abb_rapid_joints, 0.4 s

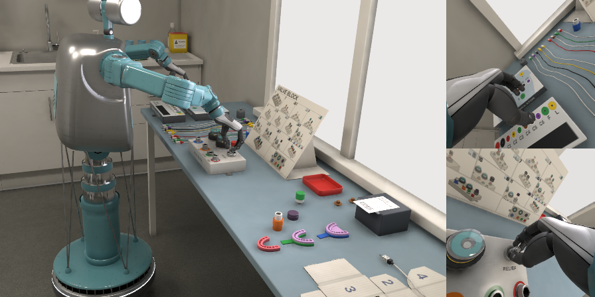R joints 93 67 -104 123 39 -78 100, 477 -342 89, 0 0 -100, 84 -55 0, 14, tips 16 30 124, 24 59 125, 7 60 125. L joints 46 73 -37 132 52 -78 52, 451 309 165, 0 0 -100, -100 0 0, 54, tips 15 -12 124, 24 -81 125, 6 -81 125. Torso joints 284. Base. Camera -185 -1861 716, 36 86 -36, 93 -37 3
T_ROB_R: MoveAbsJ [92.9,67.2,-104.5,122.7,39.4,-78.2,99.9], vmax, fine, tool0;
T_ROB_R: g_MoveTo 13.7;
T_ROB_R: Set_thumb [16.1,30.5,124.5];
T_ROB_R: Set_index [24.3,58.8,125.5];
T_ROB_R: Set_middle [6.7,59.7,125.3];
T_ROB_L: MoveAbsJ [45.9,72.6,-36.6,132.2,52.3,-77.6,52.4], vmax, fine, tool0;
T_ROB_L: g_MoveTo 53.8;
T_ROB_L: Set_thumb [15.2,-12.2,124.2];
T_ROB_L: Set_index [24.2,-80.8,125.0];
T_ROB_L: Set_middle [6.0,-81.1,125.2];
Set_torso [284.3];
Set_base [0.0,0.0,0.0];

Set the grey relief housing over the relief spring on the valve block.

T_ROB_R: MoveAbsJ [95.9,69.4,-102.5,123.4,43.1,-72.1,86.3], vmax, fine, tool0;
T_ROB_R: g_MoveTo 48.2;
T_ROB_R: Set_thumb [15.0,11.8,124.5];
T_ROB_R: Set_index [24.2,79.9,125.5];
T_ROB_R: Set_middle [6.7,79.8,125.3];
T_ROB_L: g_MoveTo 53.9;
T_ROB_L: Set_thumb [15.3,-12.2,124.2];
T_ROB_L: Set_index [24.2,-81.0,125.1];
T_ROB_L: Set_middle [6.0,-81.2,125.2];
